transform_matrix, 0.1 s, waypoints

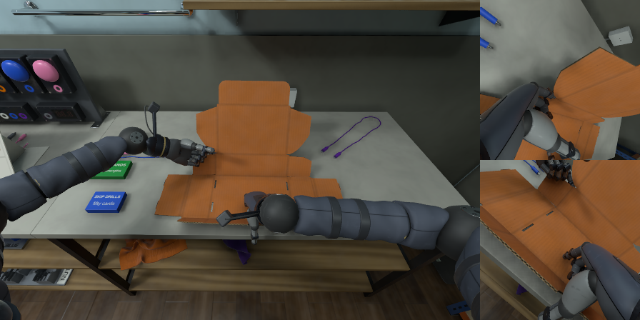R 431 38 16, -5 5 -100, 94 34 -3, 71, tips 17 -12 123, 14 105 124, 6 44 74, -10 40 66, -21 39 60. L 589 185 113, 5 -99 -11, -64 -12 76, 67, tips 15 7 125, 16 -106 123, 6 -43 75, -10 -40 66, -21 -39 60. Base. Head 10 45. Camera 128 15 563, 69 12 -71, 18 -98 0
right matrix: -0.341 0.939 -0.050 0.431 0.938 0.344 0.046 0.038 0.061 -0.031 -0.998 0.016; gripper: 0.071; thumb: 0.017 -0.012 0.123; index: 0.014 0.105 0.124; middle: 0.006 0.044 0.074; ring: -0.010 0.040 0.066; little: -0.021 0.039 0.060
left matrix: 0.763 -0.644 0.050 0.589 -0.035 -0.118 -0.992 0.185 0.645 0.756 -0.113 0.113; gripper: 0.067; thumb: 0.015 0.007 0.125; index: 0.016 -0.106 0.123; middle: 0.006 -0.043 0.075; ring: -0.010 -0.040 0.066; little: -0.021 -0.039 0.060
base: 0.000 0.000 0.000
head: 0.178 0.789

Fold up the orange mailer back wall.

right matrix: -0.344 0.936 -0.070 0.433 0.937 0.348 0.042 0.035 0.064 -0.051 -0.997 0.008; gripper: 0.069; thumb: 0.014 -0.009 0.123; index: 0.018 0.108 0.122; little: -0.021 0.038 0.060
left matrix: 0.649 -0.759 0.044 0.559 -0.049 -0.100 -0.994 0.179 0.759 0.643 -0.102 0.113; gripper: 0.045; thumb: 0.015 0.000 0.125; index: 0.015 -0.094 0.126; middle: 0.006 -0.043 0.073; ring: -0.010 -0.040 0.064; little: -0.021 -0.039 0.058
head: 0.189 0.789
